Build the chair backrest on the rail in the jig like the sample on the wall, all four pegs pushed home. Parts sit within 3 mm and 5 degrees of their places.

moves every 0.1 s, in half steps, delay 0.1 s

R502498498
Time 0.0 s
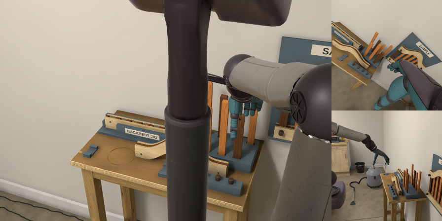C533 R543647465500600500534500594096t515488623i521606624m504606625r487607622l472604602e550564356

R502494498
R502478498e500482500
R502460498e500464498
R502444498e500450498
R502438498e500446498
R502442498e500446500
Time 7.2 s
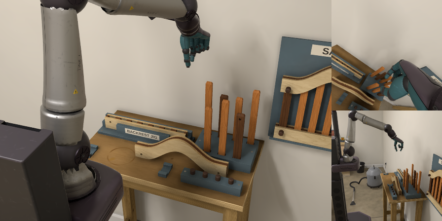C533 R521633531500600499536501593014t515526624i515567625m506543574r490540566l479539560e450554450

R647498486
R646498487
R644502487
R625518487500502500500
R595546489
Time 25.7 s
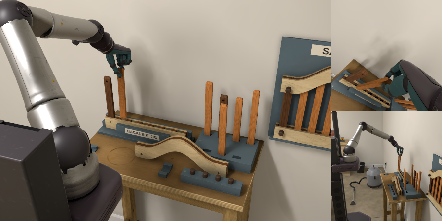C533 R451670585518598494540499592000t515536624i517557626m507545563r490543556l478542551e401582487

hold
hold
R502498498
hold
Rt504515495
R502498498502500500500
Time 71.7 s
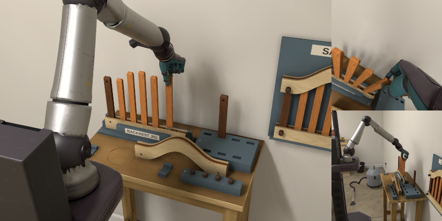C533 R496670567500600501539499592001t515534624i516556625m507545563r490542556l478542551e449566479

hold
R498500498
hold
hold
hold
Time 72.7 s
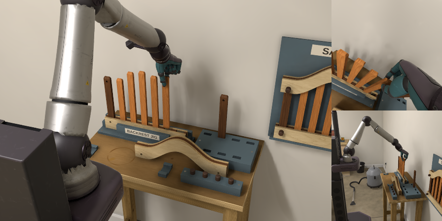C533 R495670567500600501539499592001t515534624i516556625m507545563r490542556l478542551e449567480

hold
R503500506500498500500t503515495i502486495r500501500
R506502511500496500500
R504506512500494500500
R503510506
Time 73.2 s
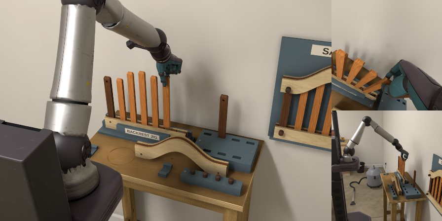C533 R495670569500600501538499592001t515534624i516556626m507545563r490543556l478542551e450567481

R500516500502496500500
R500520498
R499516496
hold
hold
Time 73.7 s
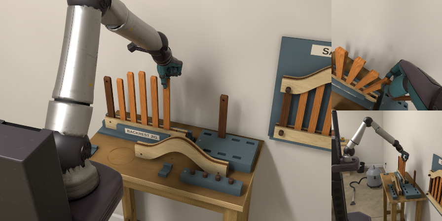C533 R495674569500600502536498593001t516534624i516556626m507545563r490543556l478542551e453568481

hold
hold
R499512496502500500500
R499526492
R499538492502498500500
R499542494502498500500
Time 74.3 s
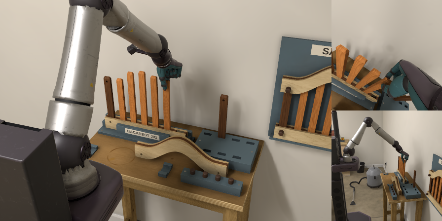C533 R495677569501600502536498593001t516534624i516556626m507545563r490543556l478542551e455569482

R499530496
R499516496
hold
hold
hold
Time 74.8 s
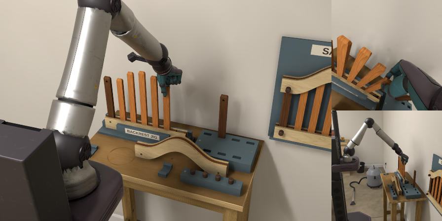C533 R495681568501600503535497593001t516534624i516556626m507545563r490543556l478542551e458570482

hold
Rt501507498i501493498
R500496498t500499500i500499500
R500484498t500498500i500502500
R502466498t500496500i499504500
R510438499t500491500i499512499m500500502r500499502l500499501
R526416497t500491500m500497504r500500504l501497503
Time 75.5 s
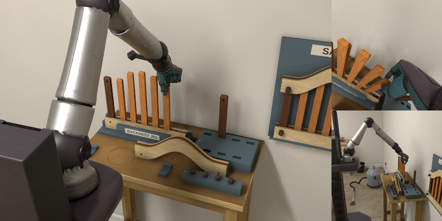C533 R495677568501600503535497594009t516529624i515561626m507545563r490543556l478541551e456569481

R556410499498502500500t500496500i500507499m500500505r500499503l501498505
R588418496496504501500i500502500m500498505r500498506
R618436492494504501500m500500507r500498505l500500502
R633454484r500499505l500500502e549520508
R640470475t499501500m499501504r500500502e564524508
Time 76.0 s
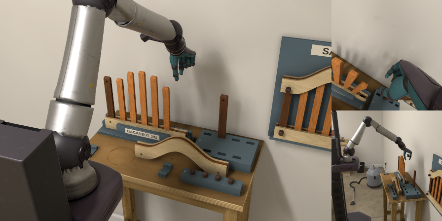C533 R515662567500600500537500593016t516525624i515569625m507543573r490540565l478539557e458568479

R641480469500502502500r500500502l500500502
R641488465
R637494466m500500501l501500502
R619516470
R594542475
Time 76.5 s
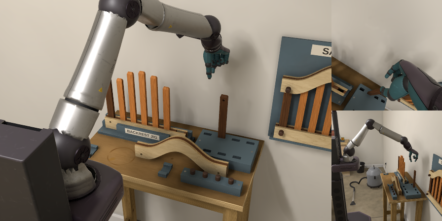C533 R540660562499600500538500593015t515526624i515569625m506543574r490540566l479539559e473575479

R558570484
R529586490
R510592497
R501592496
R498582498
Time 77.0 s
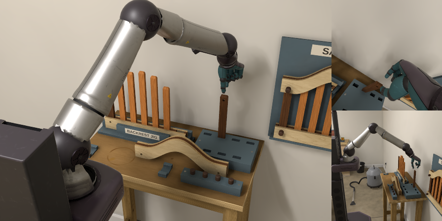C533 R548676560499600500538500593015t515526624i515569625m506543574r490540566l479539559e483583481

R497568496
R498544498
hold
hold
hold
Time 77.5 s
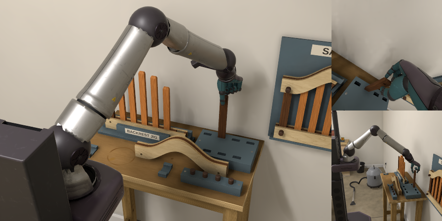C533 R548686560500600500538500593015t515526624i515569625m506543574r490540566l479539559e486586482

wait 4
R498498498
hold
hold
Rt500504500i500495500
R498500498
R498502498t500504500i500495500
Rt500504500i500495500
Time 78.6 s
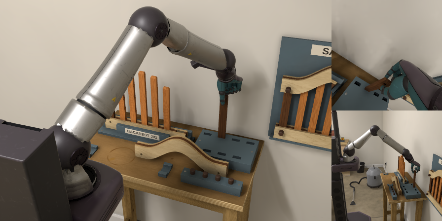C533 R548686560500600500538500593009t515529624i515564626m506543574r490540566l479539559e486586482

R500502498i500495500
R500502498t500504500i500494500
R500500498t500504500i501494500
R498498498t500504500i501494500
R498496498t500502499i500497499
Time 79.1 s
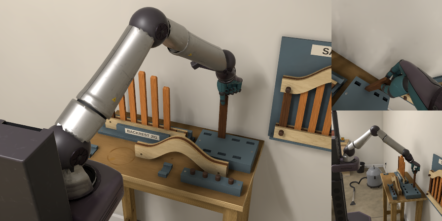C533 R548686560500600500538500593002t515533625i516558626m506543574r490540566l479539559e486587482

R498492498t501507498i501492497m500500498r500500498l500500499
R500480498t501513496i502487495m500500497r500500497l500500497
R500462498t501515495i502487494m500500497
R500438498t501516495i502486495m500500497r500500497l501501497
R497418496t502515495m500500497r500500497e465470497
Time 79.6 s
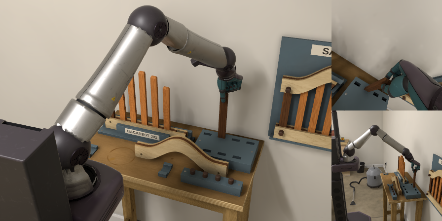C533 R548680560500600500538500593000t515535624i516556625m506544570r490540562l479540556e485585482

R489414491m500500497l501501498e462464491
R480426485m500500497r500500497l500500498
R463448477
R448466475500502500500i503485494m500500497r500501497l500500498
R427478480
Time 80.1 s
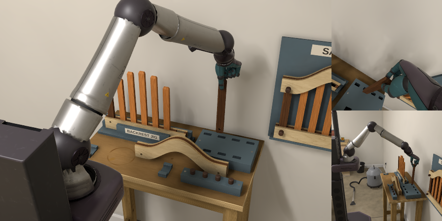C533 R542668557500600501538500592000t515535624i516556626m506544566r490541558l479540553e477576478

R407484486500502500500m500500497r500501498l500501498
R390486494
R381490502500502500500
R383498514m500501498r500501499l500501499
R392508524
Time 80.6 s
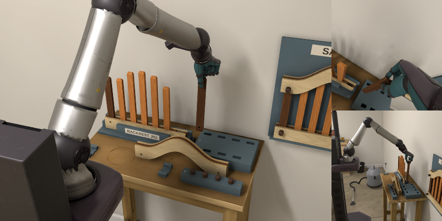C533 R522666557500600501539499592000t515535624i517556626m506544564r490541557l478541551e464568474

R411516528
R430520523500500500500t503514495r499501499
R452518517
R469512508
R482508504
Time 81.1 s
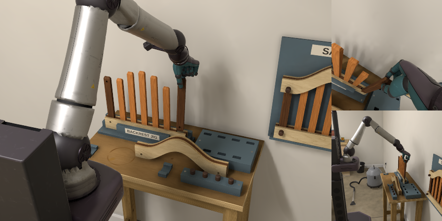C533 R508670562500600501539499592001t515534624i517556626m506545562r490542556l478542550e458567477

hold
hold
R500498498
hold
hold
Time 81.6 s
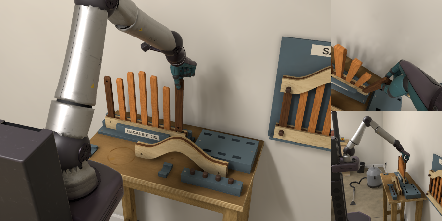C533 R507670562500600501539499592001t515534624i517556626m506545562r490542556l478542550e457567477

hold
hold
R502498498
hold
hold
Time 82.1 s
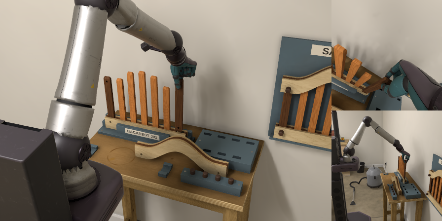C533 R508670562500600501539499592001t515534624i517556626m506545562r490542556l478542550e457567477

R502500498502502498500
R502500498504504497500
R500500498506504497500
R500500498506504497500t503515496i501486495r500501500
hold
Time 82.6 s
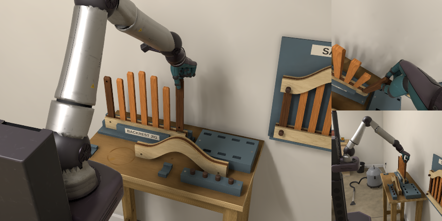C533 R508671562501600503541497591001t516534624i517556626m506545562r490543556l478542550e457567477

R500500498504502497500
hold
hold
R502498498
hold
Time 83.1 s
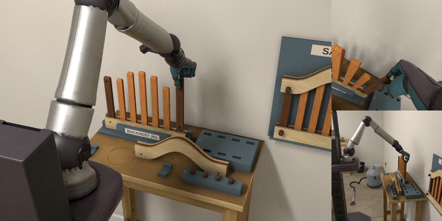C533 R508671562503600504542495591001t517535624i516557626m506545562r490543556l478542550e458567476

R502498498500498500500
R500500498500492500500
R500502498500488500500
R500506498500486500500
R500512498500488500500
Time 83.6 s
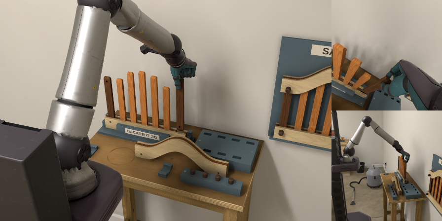C533 R508672563502600504536495593001t517535624i516557626m506545562r490543556l478542550e461567475

R500518498
R500518498t501514495i503485494
hold
hold
hold
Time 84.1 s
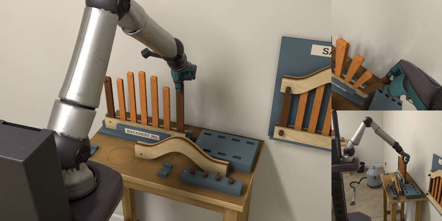C533 R508674563502600504534495594001t517535624i517556626m506545562r490543556l478542550e464568475

hold
R500512498
R502526500500498502500
R502540500
R504542499500496502500
R500530498
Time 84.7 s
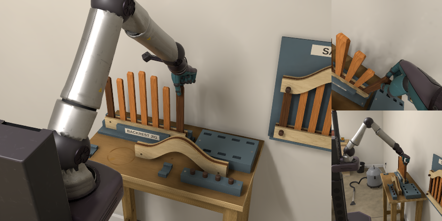C533 R508680563501600504533496594001t517535624i517556626m506545562r490543556l478542550e468570476

R500516498500498500500
hold
hold
hold
hold
R500498498t500507498i501492498
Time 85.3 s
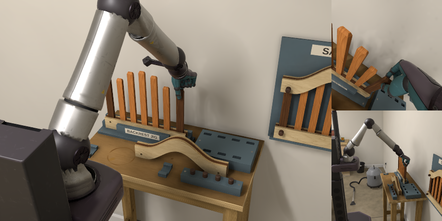C533 R508681563501600504532496595001t517535624i517557626m506545562r490543556l478542551e470571477

Rt500500501i500499500
R500492498t500498500i500502500
R500484498t500496500i500504500
R500464498t500491499i499511499m500500502r500499502l500499501
R499448496t499491499m500497504r500500504l501498505
R499440496t499495500m500500506r500499504l500499504e457478494
R500444498t499499500i499502500m500500506r500497504l501499506e461480495
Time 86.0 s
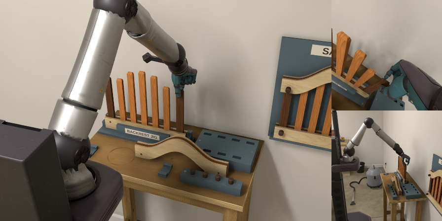C533 R508675563501600504532496595016t516525624i516568625m506543566r490543559l478540554e466568475

R500462498m500500506r500498504e471488498
Rm500500502r500499504l501499504e486494498
R500492498m500500502r500501503
Rm500500502r500500502
Rm500500502r500500502
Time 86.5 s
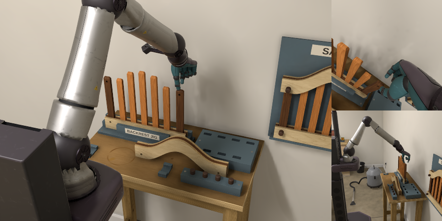C533 R508670563501600504532496595016t516525624i515569625m506543571r490541564l479539559e462567475

Rm500500502
Rm500500502
Rt499497501i500505501m500500506
Rt499485502i500517502m499505523
Rt499472501i503525501m498527543
Rt500469499i506527499m498554544
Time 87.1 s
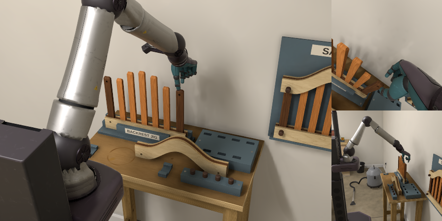C533 R508670563501600504532496595031t515517626i515580627m506544589r490541566l479539559e462567475

Rt501477496i507520497m500552528
Ri506512497m503535507
Rm502517500
Rt500498500m501508499
hold
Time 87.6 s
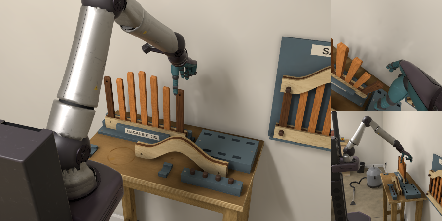C533 R508670563501600504532496595096t515488623i524605624m506604626r490541566l479539559e462567475

R498498486t500518502i500484502m500489500
R492496467t500517502
R484494444i500486501m500489500
R480492426t500509499i500491499m500489499
R477494416t500510499i500491499m500489499
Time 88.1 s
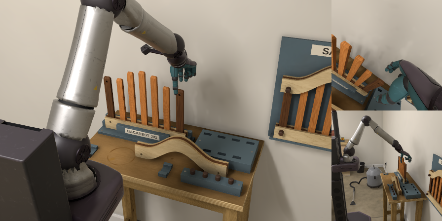C533 R506669556502600504532496595069t515506625i524587626m506592625r490541566l479539559e462564469

R476494412t500511500i500490500m500488500
R478502412497500496500t500505500i500495500m500488500
R480514414495502493500t500503500i500495500m500495500
R486534425492502485500t500502500i500495500m500495500
R494556440489504479500t500503500i500496500m500497500
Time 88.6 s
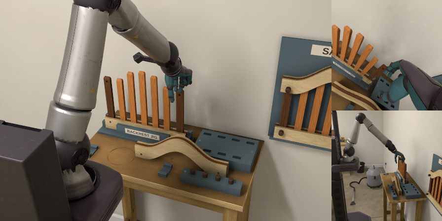C533 R502670541504600503533496594048t515515624i524578625m506578625r490541566l479539559e461558457

R503572459486504474500t500499500i500499500m500500501
R509582475484504470500t500505500i500498500m500498500r500500499
R512586486484504468500t500502500i500499500m500499500r500499500
R513588490483506466500t500505499i500497499m500497499r500500499
R513584492486506468500t499500500i500501500m500499500r500500501e502546589
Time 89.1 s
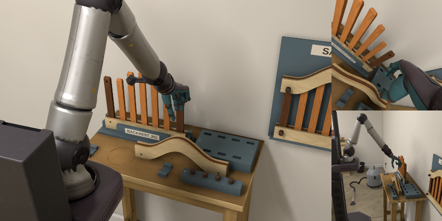C533 R504685534522597493535499594040t515519624i524574625m506575625r490540566l479539559e461563468

R511574492486504472500t500499500
R509554493491504479500m500501500
R505532495494502487500
hold
hold
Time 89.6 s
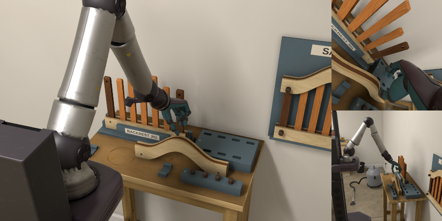C533 R507697533538591485538500593041t515519624i524575625m506575625r490540566l479539559e461570479

hold
hold
R502518498
R502540498
R499560496
R500568498
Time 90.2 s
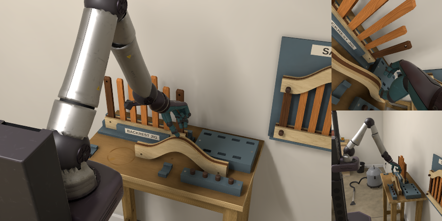C533 R507701532538591485538500593041t515519624i524575625m506575625r490540566l479539559e465573482

R500564498
R500556498
R499538496
hold
R500506498
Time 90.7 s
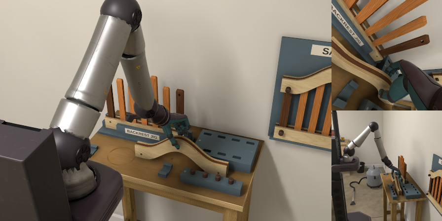C533 R507712532538591485538500593041t515519624i524575625m506575625r490540566l479539559e470580488

hold
hold
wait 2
R500500498t500505500i500495500m500496500
hold
R500502498t500505500i500495500m500496500
